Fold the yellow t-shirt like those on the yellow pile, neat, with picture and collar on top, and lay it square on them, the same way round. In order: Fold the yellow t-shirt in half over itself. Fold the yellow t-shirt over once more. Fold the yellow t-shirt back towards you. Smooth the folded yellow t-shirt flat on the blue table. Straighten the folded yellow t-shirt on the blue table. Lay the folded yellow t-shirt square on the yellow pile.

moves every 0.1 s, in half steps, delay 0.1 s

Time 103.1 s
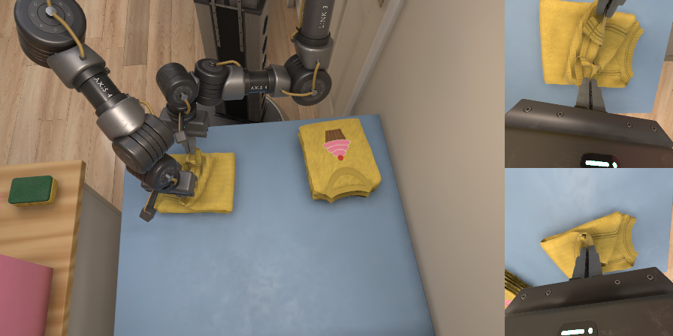C567 R451715322509599508401507513003e415614359 L455714351501597474401504513002e529680383

R486512500498494477500 L480514502497494489500
R486512500498494477500 L480514502497494489500
R486512500498496477500 L480514502500494489500
R487514501498496477500 L480512502500494489500
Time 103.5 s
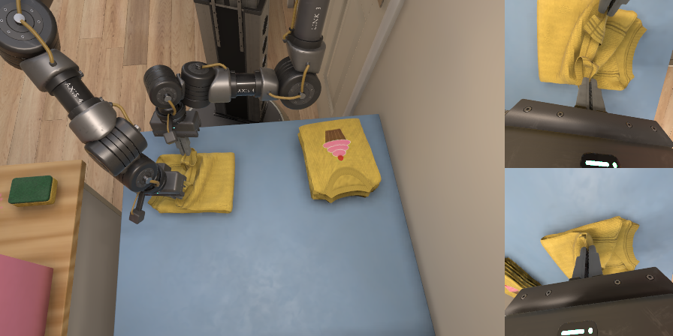C567 R449718322523597508403522509003e402616359 L451717352509596473401512509002e522678379

R486514500498494477500 L480514502497494489500
R484512498498494477500 L480514502497494489500
R486512500498494477500 L482514504497494489500
R486514500498494477500 L480512502499494487500
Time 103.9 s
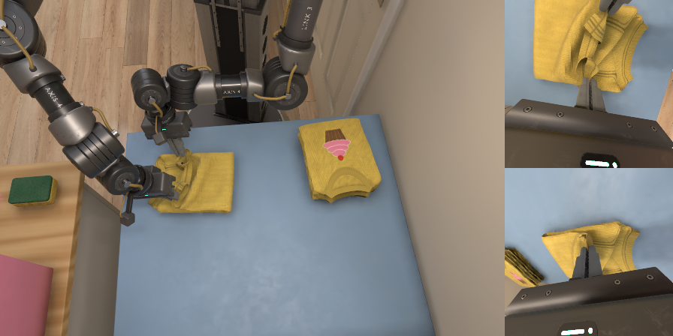C567 R446720322537593507407537505003e393620361 L448720352518594472402520504002e515676378

R486514500498494477500 L480514502499494487500
R486512500499496479500 L480514502497494489500
R489510500499496482500 L483510502497494491500
R490510498499496484500 L486508503497496491500
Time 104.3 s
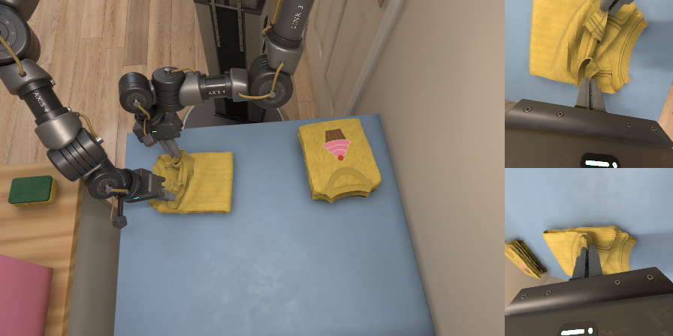C567 R443723322550586508413550501003e387625364 L444723353527592471404528500002e507674377

R494508500499496487500 L490506501499496493500
R494506500499498490500 L493506501
hold
hold
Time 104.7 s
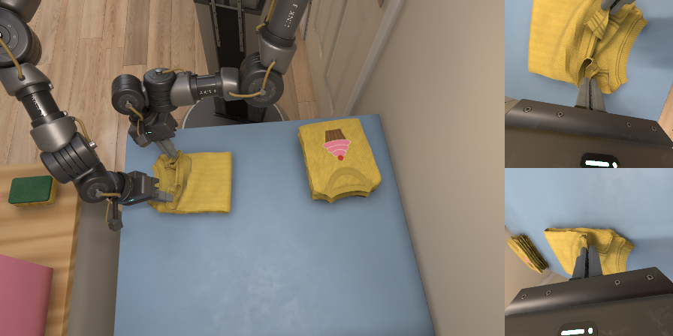C567 R442724322557582508418557499003e385628365 L442724353531591471405532497002e501673378

L500500500501500499500
hold
hold
hold
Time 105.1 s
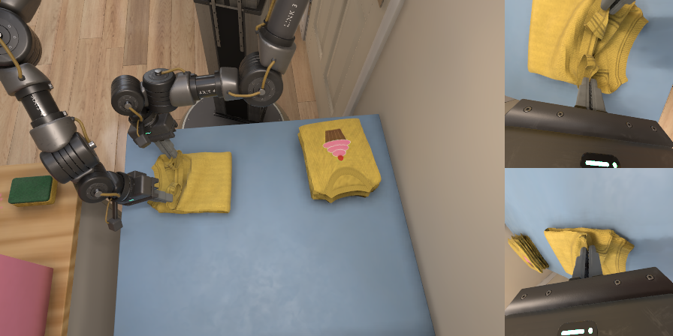C567 R442724322557582508418557499003e385628366 L442724353532591472405532498002e501672378

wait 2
L497500500
R499500499500500500517 L492500500500500500518
R497498500 L490498498
hold
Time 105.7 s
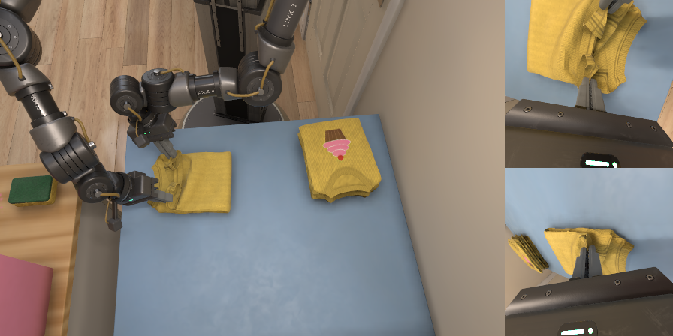C567 R442724322557582508418557499007e385628366 L441724353532591472405532498008e500672378

hold
L499498501499500501500
R493496498 L493496501498500507500
R483494500 L487494501498500513500
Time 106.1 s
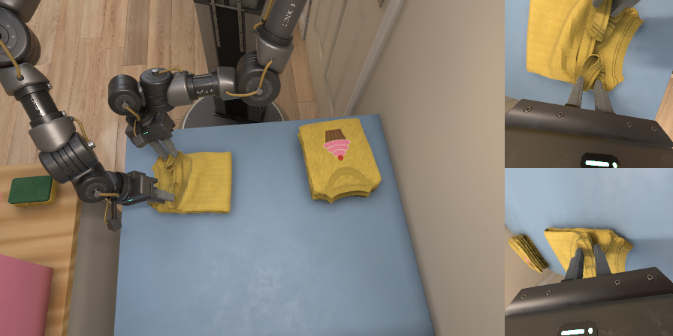C567 R441724322557582508418557499020e384628366 L440724353530591471405531497020e500672378

R476492498 L484492501498500516500
R477492499 L483490500498500516500
R479492498 L483490500500500517500
R479492498 L486492500500500517500
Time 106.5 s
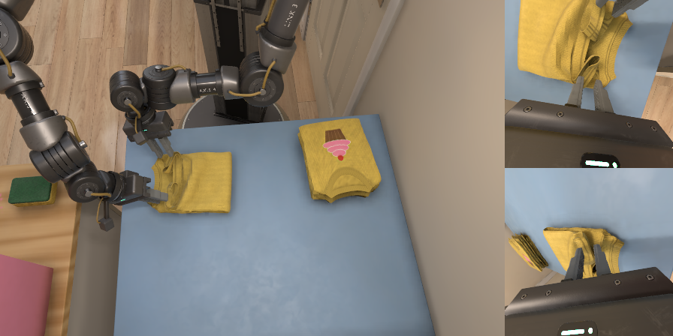C567 R437723322557582508418557499020e381627366 L437722353522593471402522497020e501673378

R480486497498500504500 L489488503498500516500
R486478497500498508500 L493482504497500514500
R489474497500500511500 L494476506497500514500
R490474498498500513500 L494476506500500514500
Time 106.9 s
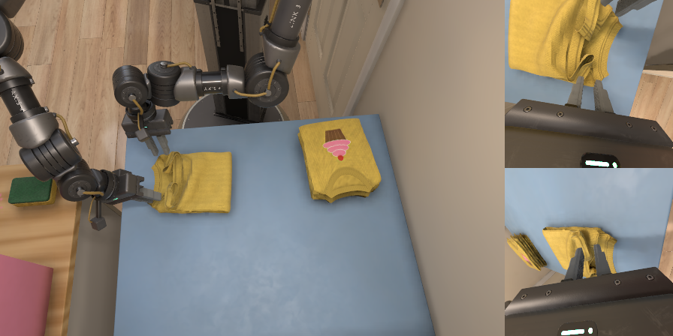C567 R433719321553584508415553499020e378622365 L434719354510595469401510497020e505674378

R490476498498500513500 L496478504500500514500
R492476497500500511500 L496480504498500513500
R493486498 L497486503
R497494500500500503500 L499494501500500503500
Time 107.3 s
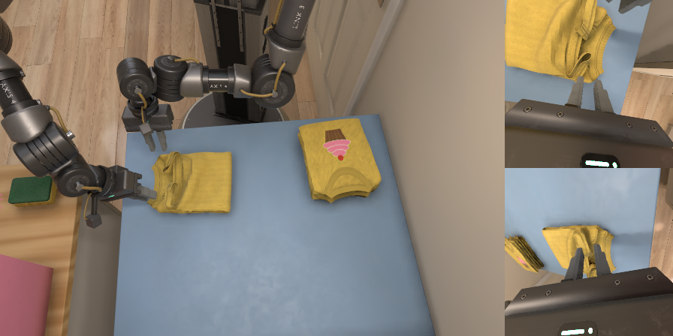C567 R432715321547588507412547498020e377617364 L434715354503595469400502497020e508675378

hold
R500500500
hold
R508500503501498504497 L506500497500500503497
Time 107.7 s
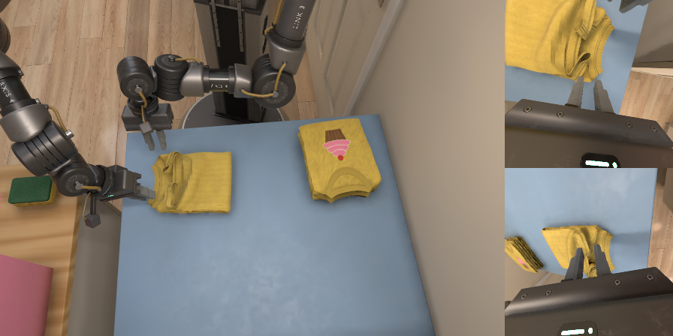C567 R431715321547588507412547498020e377617364 L434715354502595469400502497020e508675378

R522502506503498511500 L516502493500500506500
R532502508504498518500 L524504491500500508497
R537504509504498521496 L527504491498500510500
R537504509504498521494 L530504491498500510497
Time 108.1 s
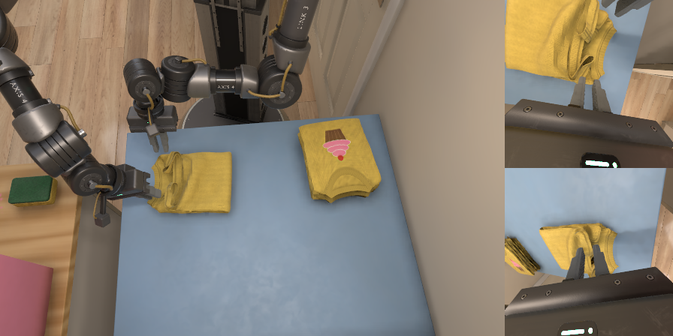C567 R436715322539591510408540498014e382616362 L437715353499595469400498497015e512676379

R534504509504498521500 L527504491498500510500
R534502509504498521500 L527504491498500510500
R534502509504498521500 L526502489498500510500
R537502509504498521496 L526502489500500511496
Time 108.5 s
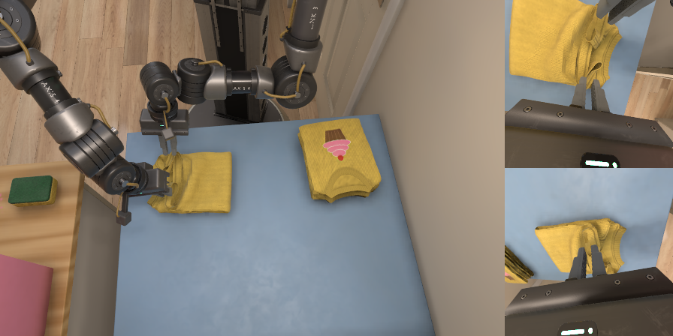C567 R442716323526596513404526498011e394615359 L442716351492594468400491497012e520678380

R537504509504498521500 L529504489500500511500
R534508509502498517500 L527508494500500508500
R531516506 L528518498
R528524503 L527524502
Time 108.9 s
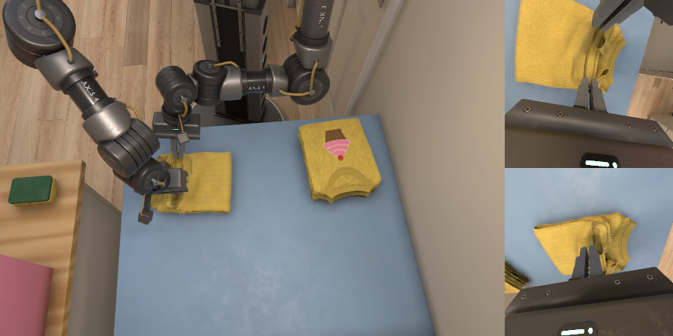C567 R449717325513598515401514497004e409615358 L447717349486594468401484497005e528680384

R525528503 L527528502
R521528502 L521528502
R511526500 L513528502
R504524502 L503524500
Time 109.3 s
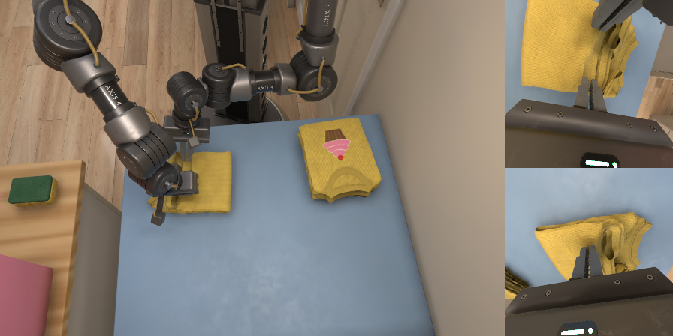C567 R454723325513598515401514497004e419620361 L452723350486594468401484497005e533681388

R497524500 L497524500
R492520500 L492518500
R483510500 L483510500
R476502498 L477502499
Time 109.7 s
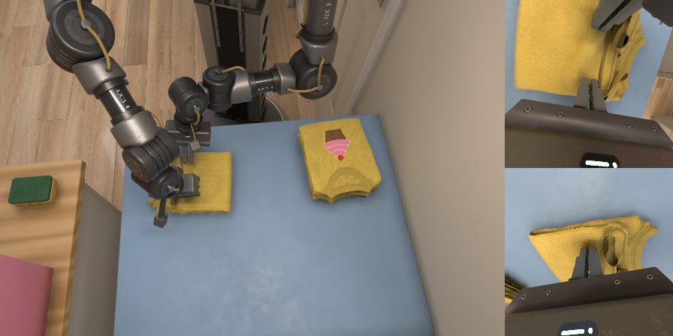C567 R453727326513598515401514497004e421623362 L451727349486594468401484497005e532681389

R473500498 L472500499
R472500499 L472500499
R472500499 L472500499
R472500499 L472500499
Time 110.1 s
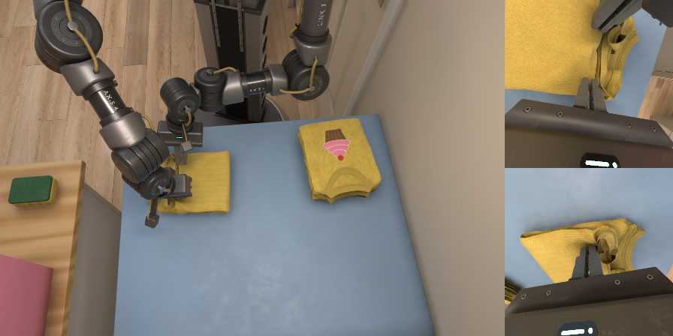C567 R448727325513598515401514497004e416623362 L446727349486594468401484497005e528681388

R473500498 L472500499
R472500499 L472500499
R472500499 L472500499
R472504499 L473502498500500497500
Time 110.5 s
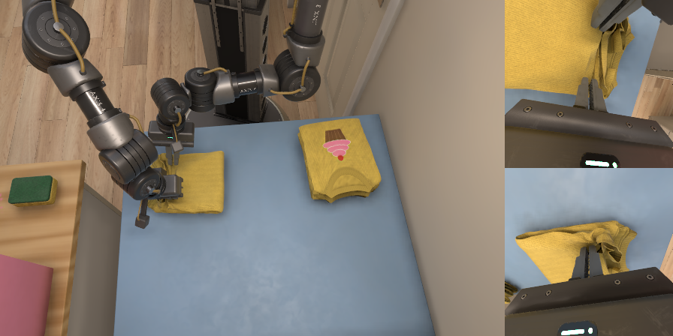C567 R443727325513598515401514497004e411622361 L441727349486594468401484497005e523681387

R473506498500500494500 L472504499500500492500
R472510499500500492500 L472508499499500487500
R470510501502500490500 L472510499500500486500
R476510501502500493500 L477508499502500487500
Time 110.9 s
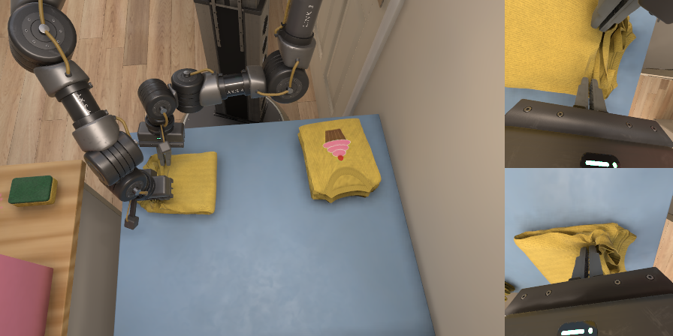C567 R437728325517597515402517497004e405622361 L435728349492594468401490497005e516679385

L487506501
R497504500
R500502500500500500500
R500494500 L501494499
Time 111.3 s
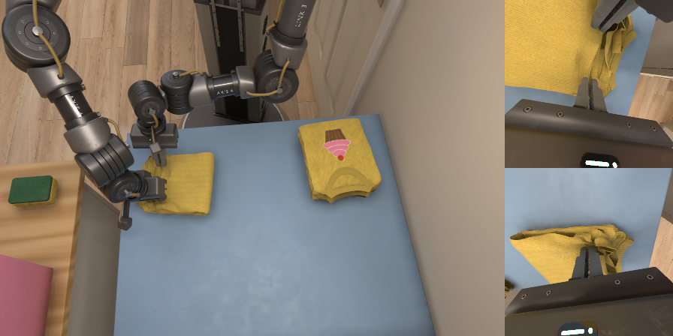C567 R435729325519597516402520497004e402623361 L433729349496595469400495497005e510677383

R500480500 L500480500
R501466499e479480495 L500468500
R503462500 L503462500
R503460500 L504462499
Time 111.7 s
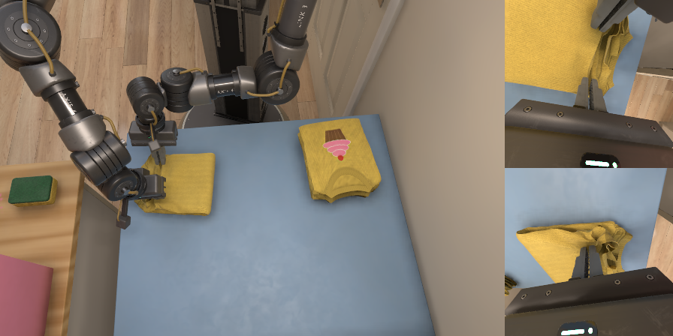C567 R435725325519597516402520497004e400621361 L433725349496595469400495497005e510677382

R504460502 L503460500
R501468501 L501468501
R500484500
L500496500
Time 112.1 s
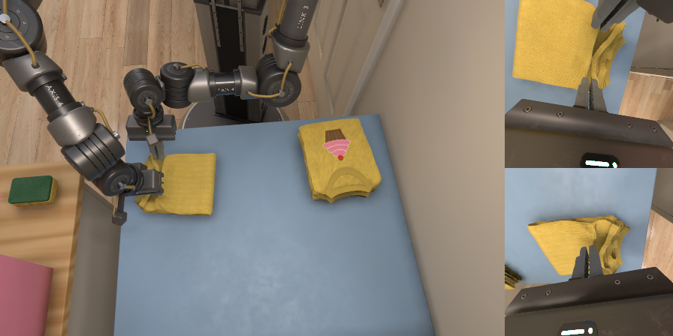C567 R435718325519597516402520497004e396616359 L434718349496595469400495497005e511676380

hold
hold
hold
hold
R500500500500500500511 L506500500
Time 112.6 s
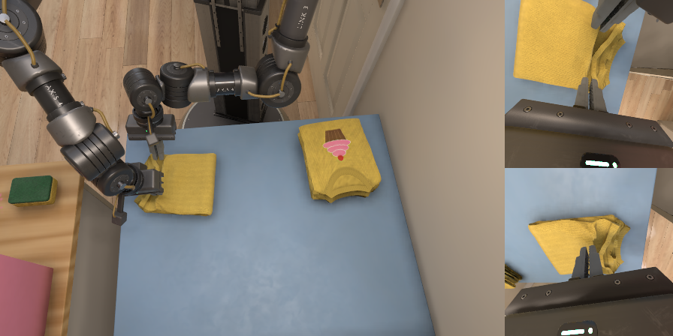C567 R435718325519597516402520497004e396616359 L434718349496595469400495497005e511676380

R500500500500500500521 L513500502
L521498502
R501498501500500500519 L525496503
L531496504500498500500
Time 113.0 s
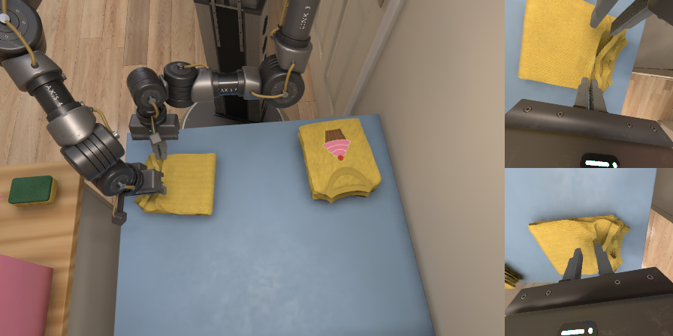C567 R436718325519597516402520497035e396616359 L437717349496595469400495497005e514677379

R500500500500500500510 L534496504
L542494504500496500500
R500500500500500500509 L545494504501496501503
L551494504501496501500
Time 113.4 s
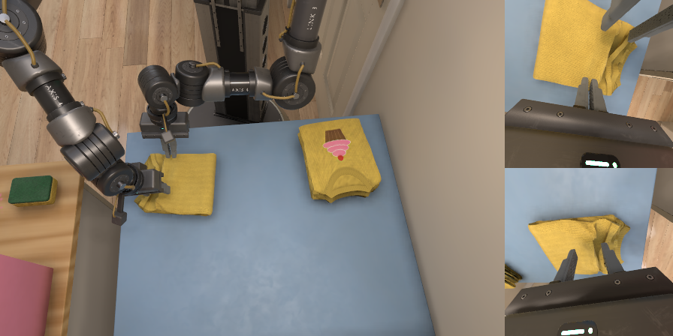C567 R435718325519597516402520497052e396616359 L444716350496595469400494495005e519677379

R500498500500500500510 L551494504501496501503
L551494504501494501500
R500500500500500500504 L549496503501492501500
R504502502497500503500 L551496498501490501500
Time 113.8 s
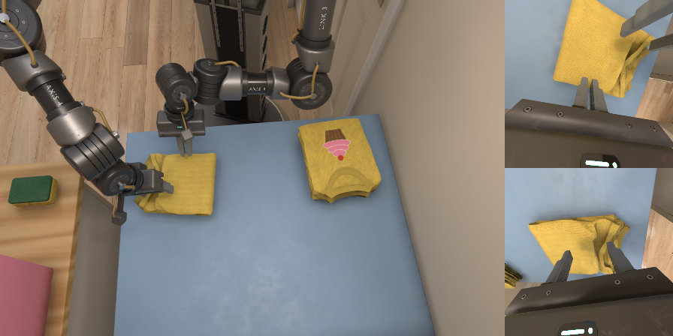C567 R435718325519597516402520497069e396616359 L454715351496595470401493492007e529678379

R507504504496502504504 L555494494501486501504
R510504504494502506500 L557494493503482503500
R508504506496502507504 L554496493504480504500
R510504504494502508500 L550498488504478504500
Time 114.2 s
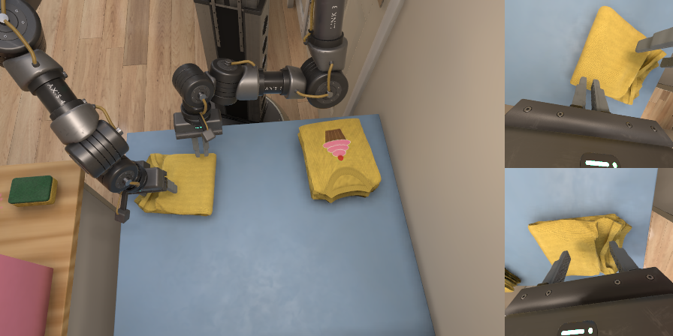C567 R437718325516598513401517498077e396616359 L464714349497596471402491482011e538678380

R510504504494502508503 L548498487504478504505
R507504504493502507500 L544498483503476506500
R507504504494502506504 L541498480503474506503
R507506504496502507500 L539500474504470507500
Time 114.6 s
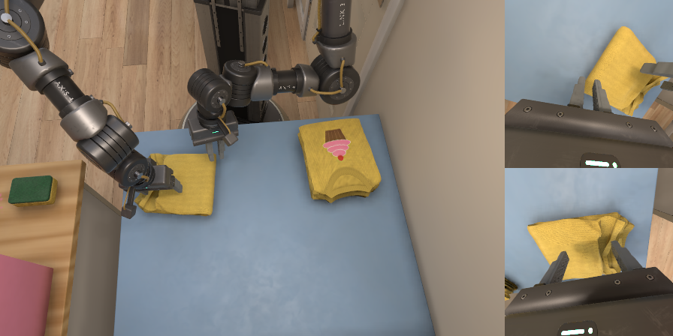C567 R439719326511599509401512498084e397616359 L473714346498596473407488466019e545678383

R510506504494502508504 L539500468506468506504
R508504506494502508500 L536502463507466507500
R510504504493502507504 L535500458505464509503
R510504504496502507500 L531500454505462509500
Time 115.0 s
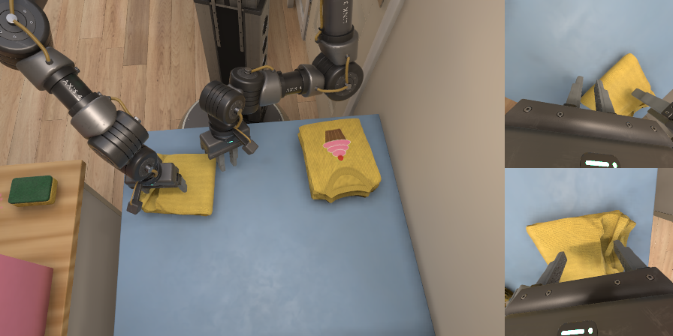C567 R440720327506600505400506500092e399616359 L481714340499597477417486446026e547679386

R508504506496502507503 L529500453507462507504
R508504506496502507500 L522500451507462507500
R507504504493502507500 L518500452504464507503
R506508503496502504500 L515500452504466507500
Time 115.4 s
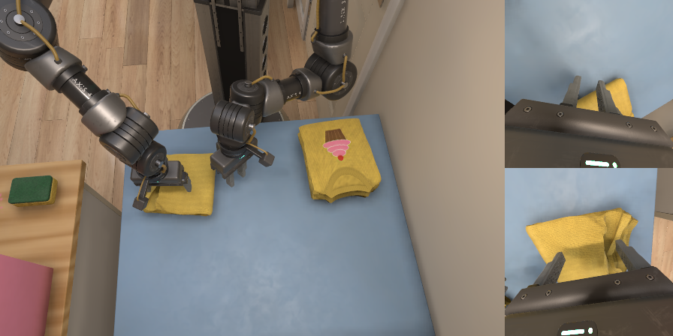C567 R442721328502600502400502501094e401617359 L486714331498598481435485426033e543680387

R501512501 L514500454504468507503
R500516500 L512500452504470507500
R500516500 L511500451504470507500
R500514500 L510502455504472504500
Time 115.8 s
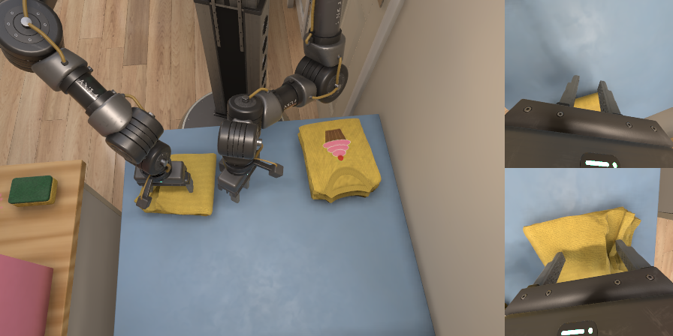C567 R442723328500600500400500502094e403618359 L489714321497599484453484413036e538680384

R500514500 L507500461504476504503
R500514500 L506500466503480503500
R500516500 L505500470501484504500
R500514500 L503500477501486504500
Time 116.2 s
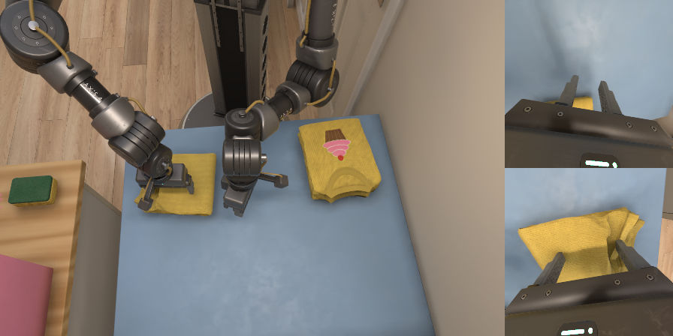C567 R442726328500600500400500501094e404621360 L490714313497599486468486406039e532679380

R500514500 L503500483501490501500
L502500490
L499500496500498500500
hold
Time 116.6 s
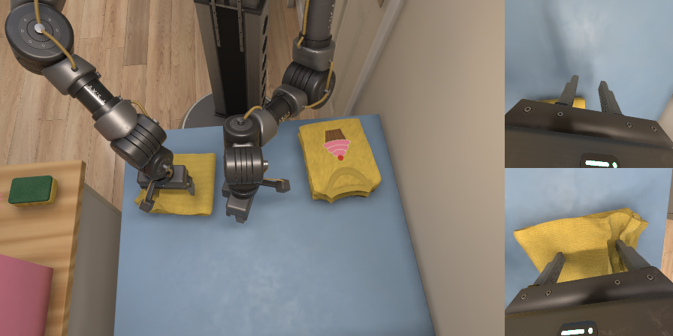C567 R442729328500600500400500502094e405622361 L490715310497599487474486405039e529678378

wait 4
R500502500
R500504500
R500506500
hold
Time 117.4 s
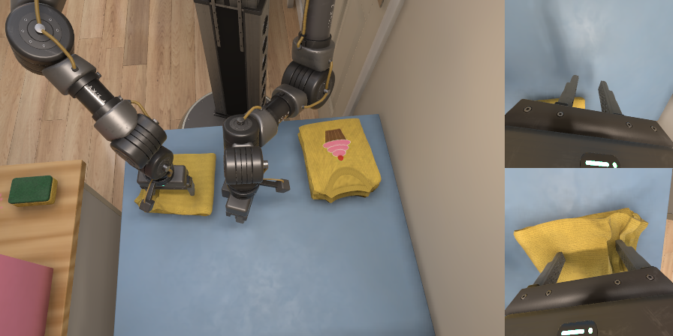C567 R442729328500600500400500502094e406623361 L490715310496599487474486404039e529678378

R500504500
hold
hold
R499502501
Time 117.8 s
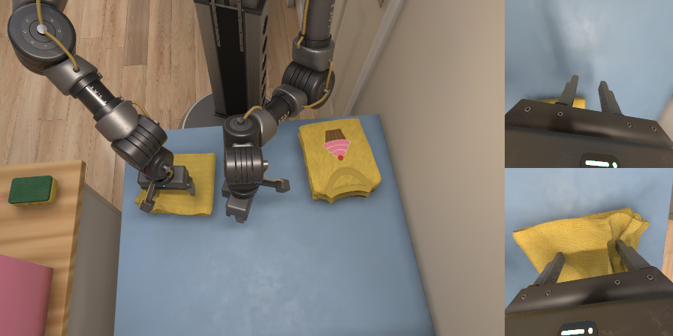C567 R442730328500600500400500502094e406623361 L490715310496599487474486404039e529678378

R499502501500502500500
R499504501500504500500
R500504500500508500500
R499502501500514500500
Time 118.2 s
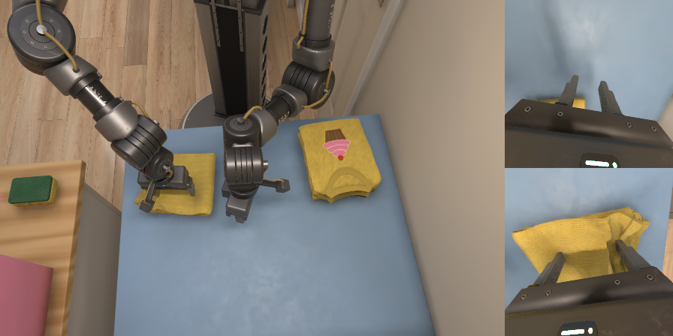C567 R442730328501600500400501503094e406623361 L490715310496599487474486404039e529678378

R499502501501520501500
R497502503501524501500
R498504504500526500500
R498504504499528501500
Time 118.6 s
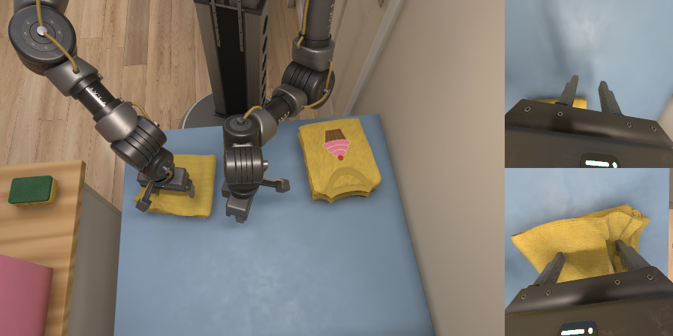C567 R442730329500600501401500515094e406625362 L490715310496599487474486404039e529678378

R497504506500530500500 L500500500
R496502504500530500500
R496504504500530500500
R497504506501528501500
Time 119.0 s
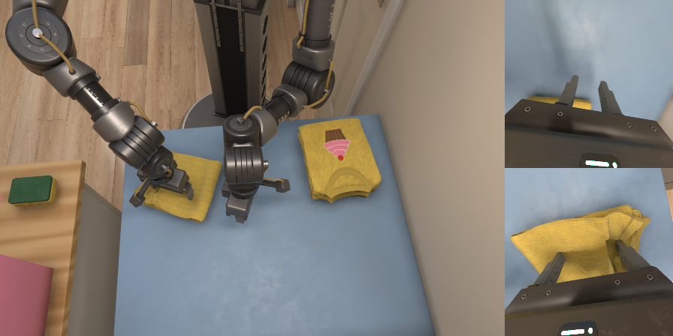C567 R442730330501600500406501534094e403626362 L490715310496599487474486405039e529678378

R498504507501526501500
R497504506500524500500
R498504504500518500500
hold
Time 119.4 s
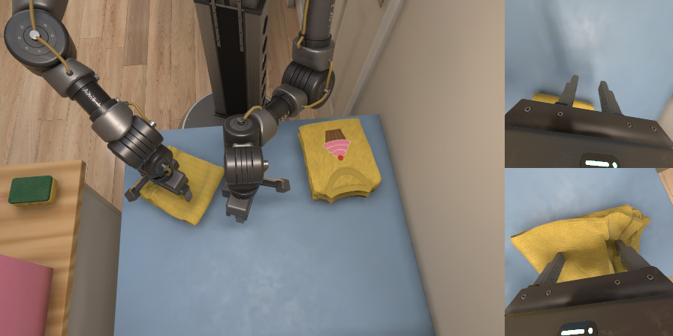C567 R442730331501600500413500550094e402628363 L490715310496599487474486404039e529678378

hold
hold
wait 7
R497504500500502503500 L500500500
R497504500500506503500
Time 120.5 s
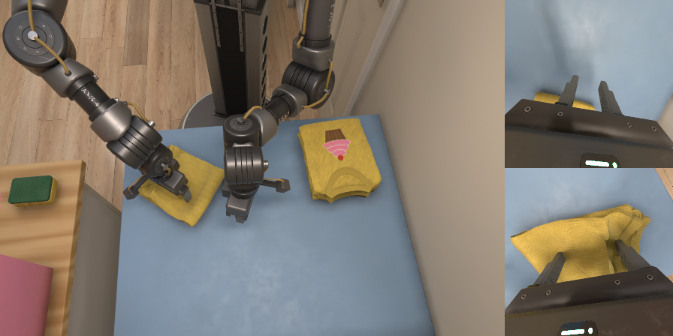C567 R442731331501600500415501553094e402628363 L490715310496599487474486404039e529678378

R497504500500510503500
R496504501500514503500
R497506503499516501500
R497506506500520500500
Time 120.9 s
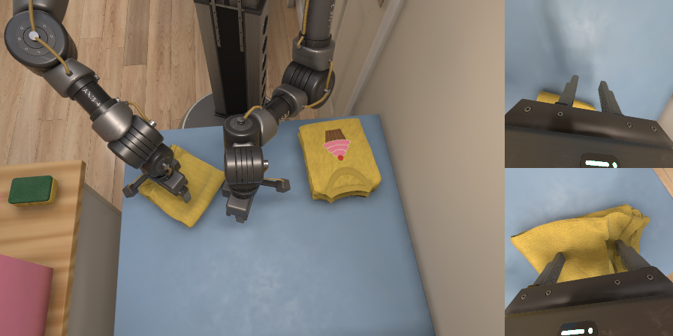C567 R441731331499600500419500559094e402628363 L490715310496599486474486404039e529678378

R497504506501522501500
R497504506501526501500
R498504507501528501500
R498506510501530501500
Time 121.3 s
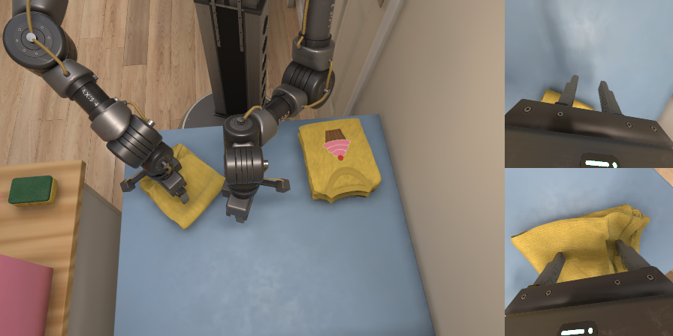C567 R441731332500600500429500570094e401630364 L490715310496599487474486404039e529678378

R498504510501532501500
R498504510500532500500
R498504510500532500500
R498506513501532501500
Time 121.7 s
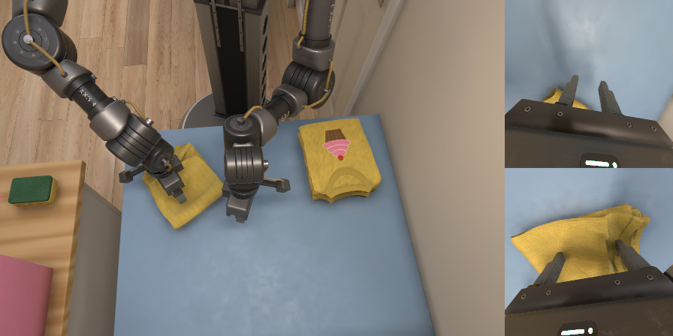C567 R442731333500600499445500583094e399632365 L490715310496599487474486404039e529678378

R500504511501534501500
R500504511501532501500
R500506511501532501500
R501506513501532501500
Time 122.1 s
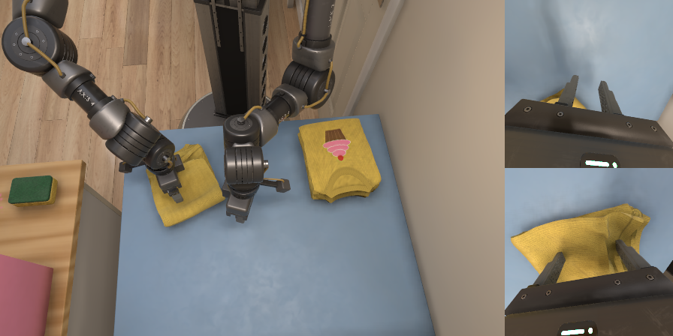C567 R442731335500600499464500593094e398634366 L490715310496599487474486404039e529678378

R501504513500532500500
R503504511500532500500
R501504513501532501500
R504504513503532500500
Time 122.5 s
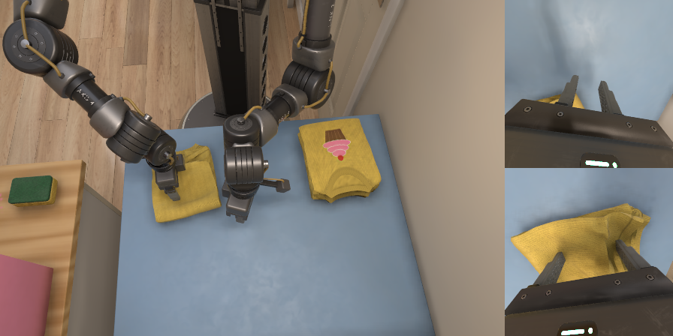C567 R442731337499600499485501599094e396636367 L490715310496599487474486404039e529678378

R504506513503532500500
R505504511500532500500
R504504513500530500500
R503504511500528500500
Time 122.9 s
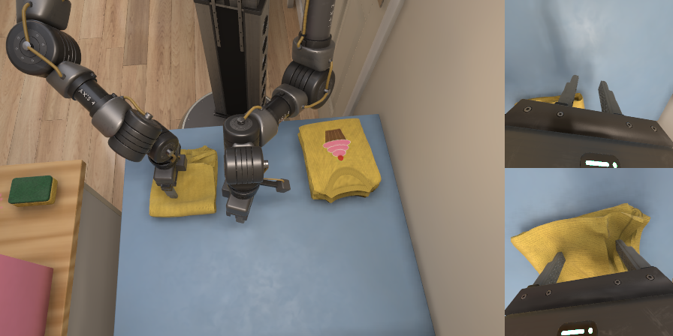C567 R443731339499600499506501600094e396638369 L490715310496599487474486404039e529678378

R504506510503526500500
R504506507503522500500
R504504507503518500500
R501504507500514500500
